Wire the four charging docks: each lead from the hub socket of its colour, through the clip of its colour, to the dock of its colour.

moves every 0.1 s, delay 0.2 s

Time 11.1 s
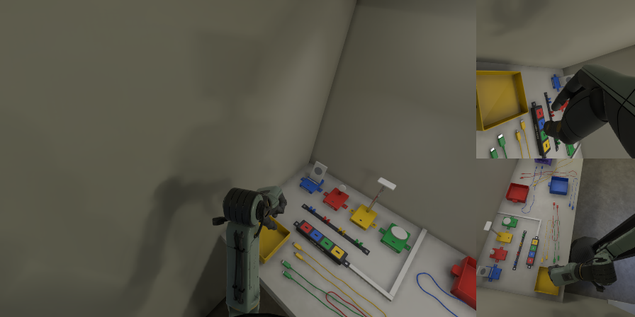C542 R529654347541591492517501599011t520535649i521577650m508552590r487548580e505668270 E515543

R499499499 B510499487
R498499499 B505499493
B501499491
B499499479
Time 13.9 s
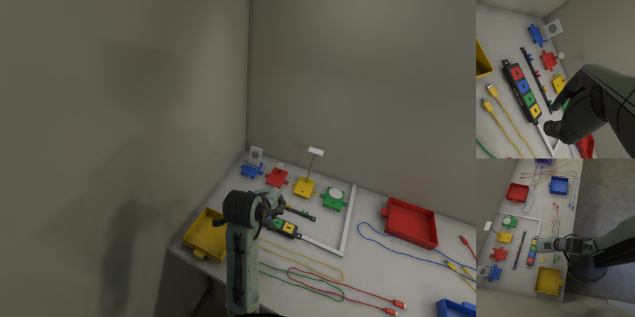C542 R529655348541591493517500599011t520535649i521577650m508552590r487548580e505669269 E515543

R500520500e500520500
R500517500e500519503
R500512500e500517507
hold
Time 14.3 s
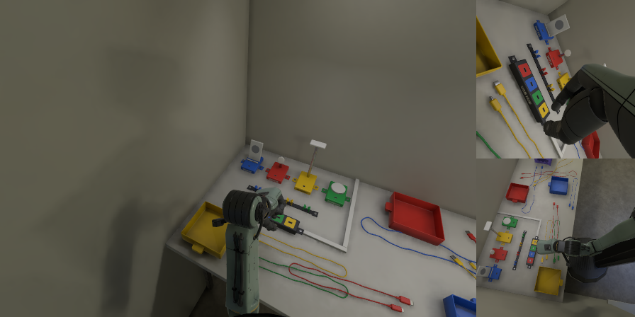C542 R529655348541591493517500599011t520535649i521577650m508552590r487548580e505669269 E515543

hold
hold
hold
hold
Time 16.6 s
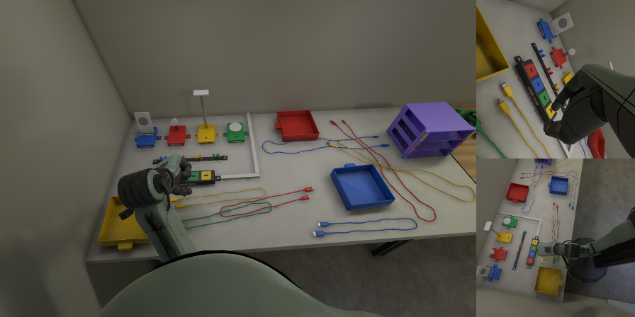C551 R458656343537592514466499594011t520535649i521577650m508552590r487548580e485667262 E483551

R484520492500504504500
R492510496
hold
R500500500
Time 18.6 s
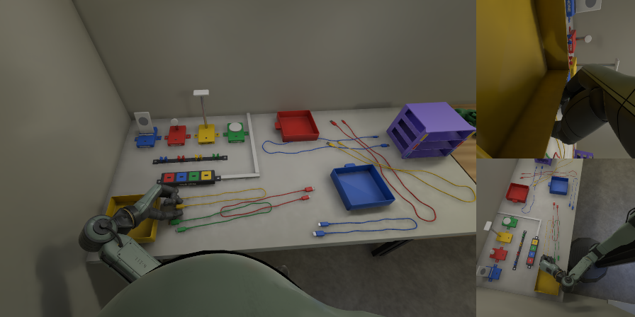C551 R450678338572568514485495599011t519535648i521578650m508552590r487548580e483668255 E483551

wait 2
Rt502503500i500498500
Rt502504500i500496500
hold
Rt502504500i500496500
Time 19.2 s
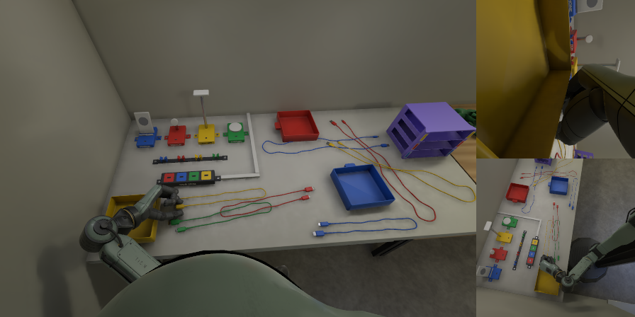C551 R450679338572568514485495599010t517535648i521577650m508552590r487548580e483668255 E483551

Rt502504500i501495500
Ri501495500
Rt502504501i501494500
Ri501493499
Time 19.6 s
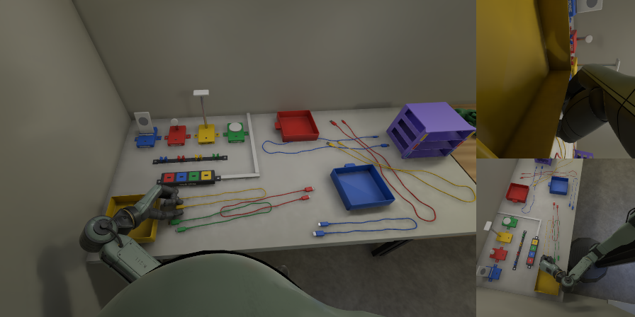C551 R450679338572568515485495599005t518540648i521574651m508552590r487548580e483668255 E483551

Rt501504500i501492499
Rt502503499i501494499r500500499
Rt502509497i502489497m500500497r500500497
Rt503515495i503484494m500499496r500500496
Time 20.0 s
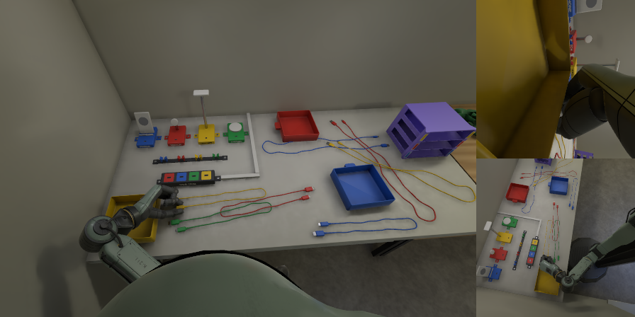C551 R450678338572568515485494599001t518542649i521571651m508552590r487548580e483668255 E483551

Rt503516495i503483494
Rt502516495i503481494m500500496r500500496
Rm500500496
Rm500500496r500500497
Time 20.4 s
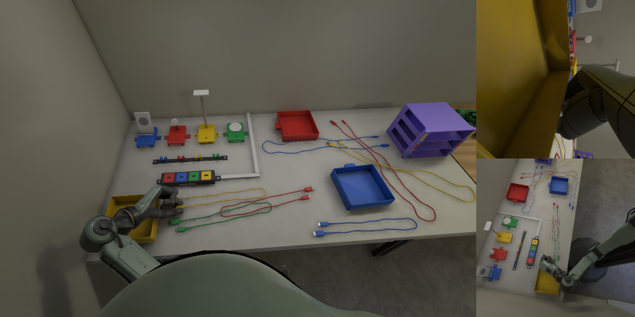C551 R450678338572568515485494599000t519543648i521571651m508551586r487548576e483668255 E483551

Ri503482493m500500496r500501497
R501499499
R501495499t503516495m500500496r500501497
R500486500500499500500t503514496i503485495r500501497
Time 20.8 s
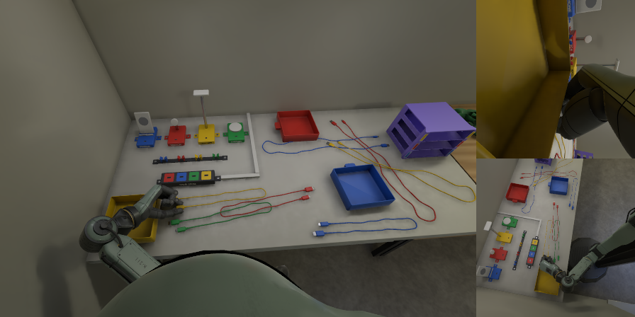C551 R450678338572568515485494599000t518543649i521570651m508552581r487549572e483668255 E483551

R498476502500497500500t502509498i502490497m500501497r500501497
R494474504500492501500t502507498i501491498r500501498
R490480506499486501500t502508498m500502499r500501499
R487486507499483501500t502509497i501490497
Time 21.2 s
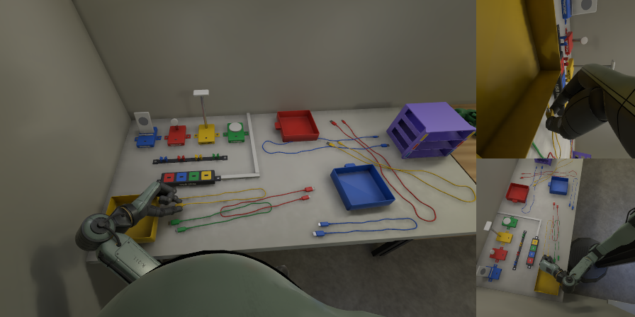C551 R449671339571568517481494598000t518542649i522570651m508553577r487550568e482667256 E483551

R487490508499481502500t502511497i502489496
R487493508499480502500t502513496i502487495
R487494508499480501500t502515495i502486495m500500499
R487495509499480501500t502516495i502485495
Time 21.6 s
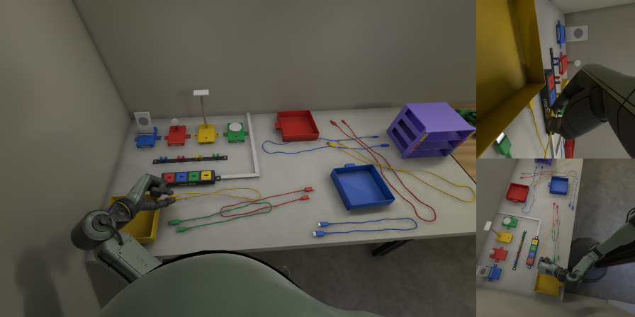C551 R443665343562570534456495589001t519542649i521570651m508554577r486551568e485668255 E483551

R488497509499481502500t502517494i503483494r500501500
R488498509499481502500
R488499509499480502500t503516495
R488500510499480501500
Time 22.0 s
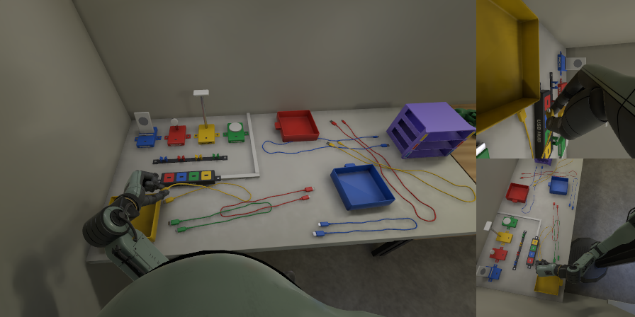C551 R437663347548572550431496572000t518543648i521570651m508554576r486552568e488668254 E483551

R488502510499480501500
R489503509498482501500
R492504507498487501500
R495503504499492501500
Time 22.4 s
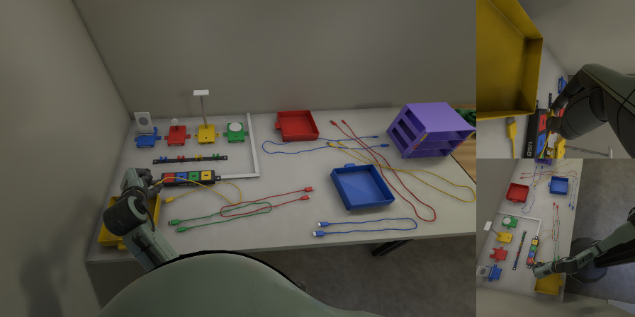C551 R430664352530574561412496548000t519543648i522570651m508554576r486552568e490668255 E483551

hold
Rt502512497i502488496
Rt501508498i501491497
Rt502508498
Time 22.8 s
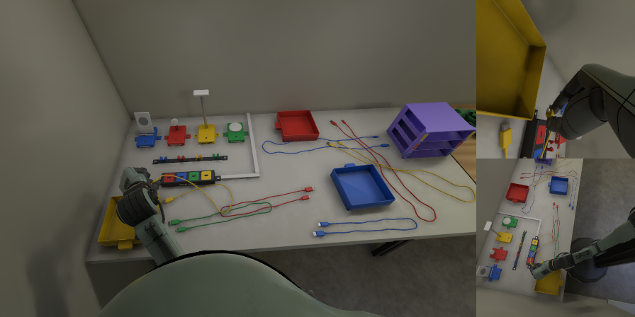C551 R428664353523575562408496539000t519543648i522570651m508554576r486552568e490668255 E483551

R500504501502500499500m500500501
R501509502506500497500r500499500
R502513503508500497500
R503516503508500497500t501510497
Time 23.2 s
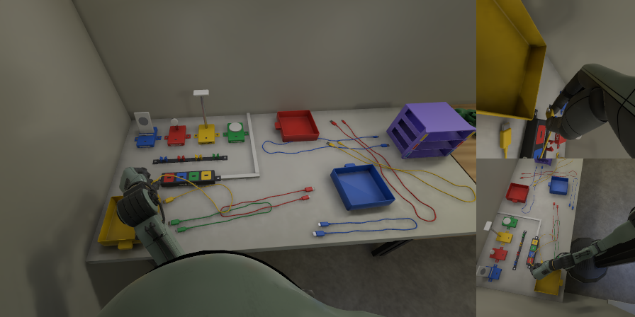C551 R428666354524573564408496539001t519542649i521570651m508554576r486552568e491669253 E483551

R503514503502500499500t501509498i501491498
R502508504493499503500
R501504504486499505500
R501502503484499506500i502490497
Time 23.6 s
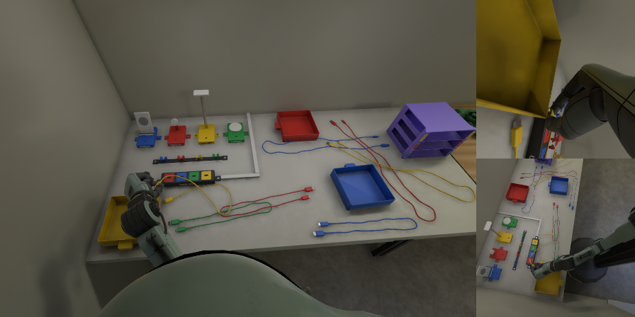C551 R429671356526569568408496539001t519542649i521570651m508554577r487551568e493669251 E483551

R501502503483499507500i502491497
R501501503483500507500t502510497i502489497
R502501504483500507500t502512496i502488496
R502501504483500507500t502514496i502487496m500500499r500501500
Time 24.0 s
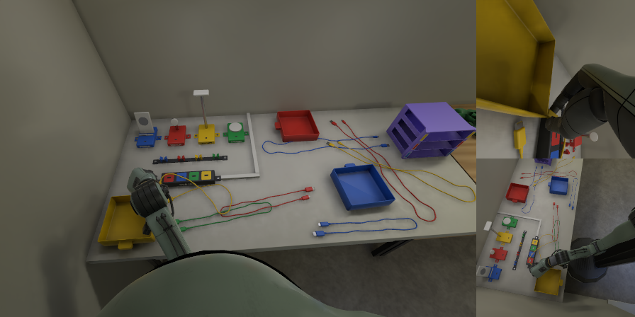C551 R429673356518585549408497538001t519542649i522570651m508554577r487551568e489668260 E483551

R502502505483500507500t502515495i502485494
R502502505483500506500t502516495i502484494
R502502505482500506500t502517494i502483494
R502502505483500507500
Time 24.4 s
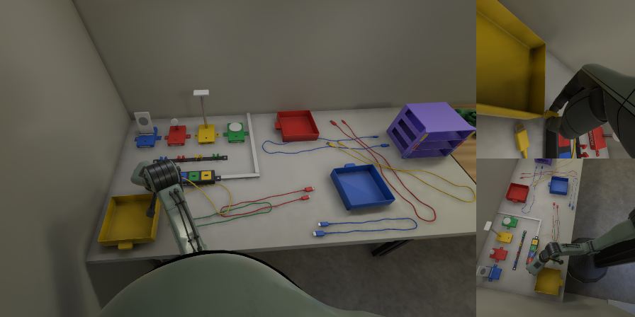C551 R430674357508596526408497539000t519542649i522569651m508554576r486552568e486665271 E483551

R502502505483500507500
R502502505483500507500
R502502505483500507500
R502503505483500507500
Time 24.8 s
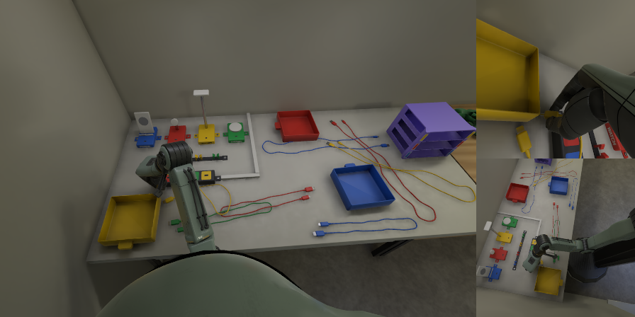C551 R430675357498600500408498539000t519543648i521570651m508554576r486552568e486661282 E483551

R502503506483500507500
R502503506483500506500
R502503505483500506500
R502503505483500507500
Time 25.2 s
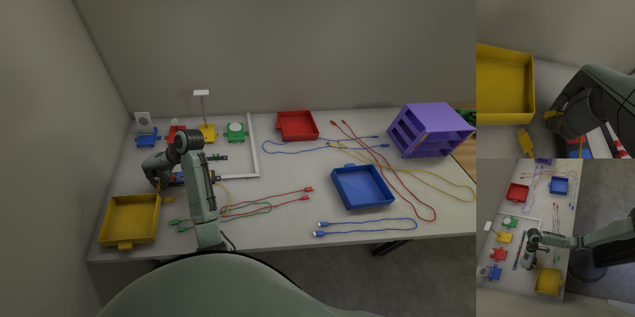C551 R430675358488596474408499539000t519543648i521570651m508554576r486552568e487657291 E483551

R501502504485500506500
R500501502488501505500
R499496499495501502500
R498489496504500498500
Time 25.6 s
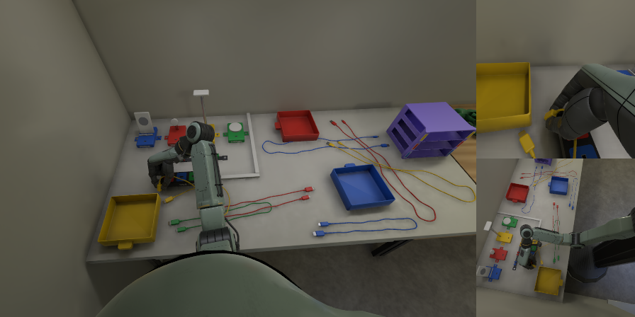C551 R431676358480585451408500538000t519543648i521570651m508554576r486552568e488654298 E483551

R498484497511500495500t502511497i502487496
R501481501514499494500t502510497i502488496
R507482513515496495500t502511497i502487496
R515485529514493496500t502513496i502485495
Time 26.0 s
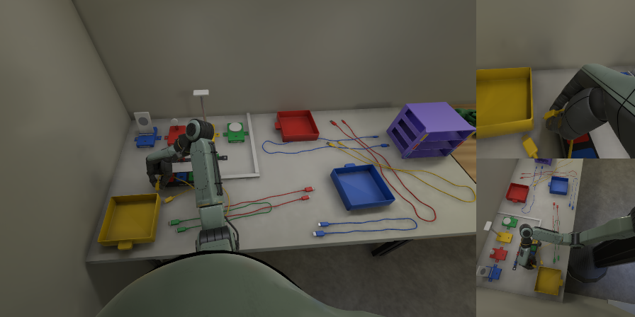C551 R430671358482589459408500539000t518543649i521570651m508554576r486552568e487654297 E483551

R520488539514492497500t502512497i502487496
R522490543514492497500t502511497i502488496
R522492543514492498500t502512497i502487496
R523494543514491498500t502514496i502485495
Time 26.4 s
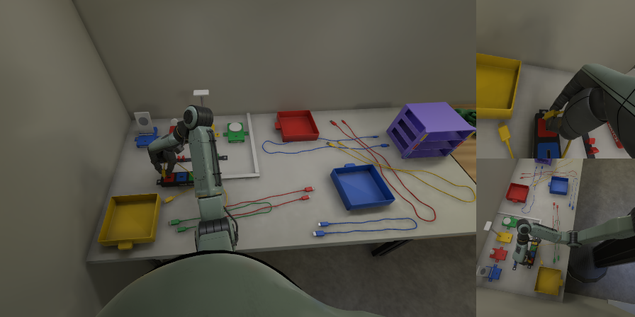C551 R438665372491597478404497529001t518542649i521570651m508554576r486552568e488648306 E483551

R524497542514492498500t503516495i503484494
R523499543515492499500t502517495i503482494
R524501543515492500500
R524502542515492500500
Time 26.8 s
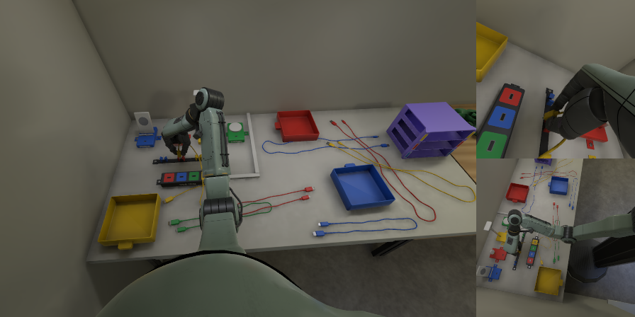C551 R448663392495600498401495515001t519542649i522569651m508554576r486552568e491640316 E483551

R521503537514493500500
R517505530511495501500
R510504519507497501500
R504501507
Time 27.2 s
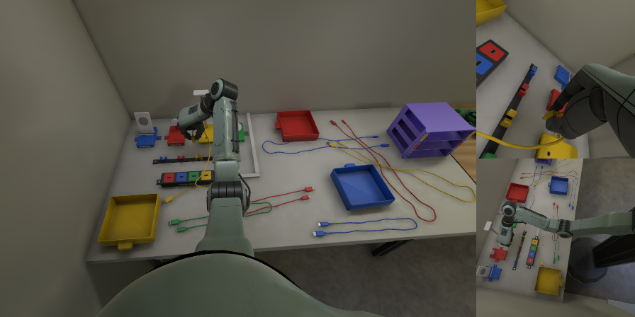C551 R458664411493598518400492502001t518542649i521569651m508554576r486552568e496632323 E483551

Rt503516495i503484494
Rt502511497i502489496r500500499
Rt502509498i502490497
R500501500m500500501r500499500
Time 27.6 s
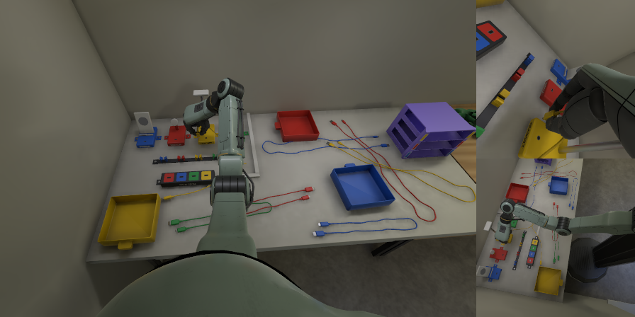C551 R460664415492597522400492500001t518542649i522569651m508554576r486552568e497632324 E483551

Ri501490497
hold
hold
R503500500503501501500
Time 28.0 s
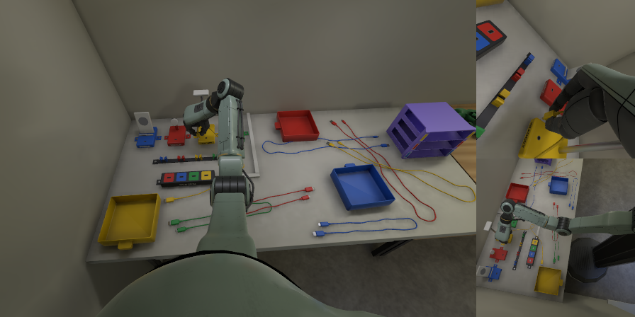C551 R459665415492597522400492500001t518541649i522569651m508554576r487551567e497632324 E483551

R506501501506502503500
R511502502510503504500
R514502502512504505500
R514503502512504506500t502511497i502489497r500500501
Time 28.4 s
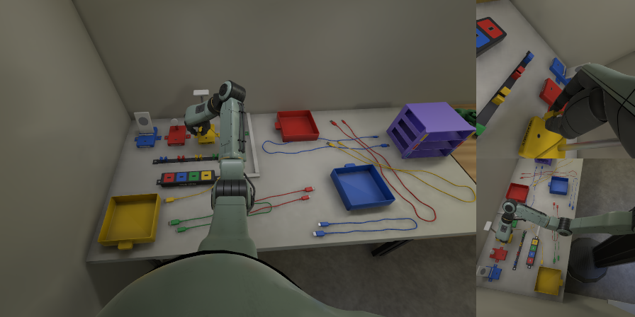C551 R461665415490595529401489501001t518541649i521569651m508554576r487551567e499637320 E483551

R512504502511503505500
R508505501508502503500t502510497i502490497
R503506500
R501506500
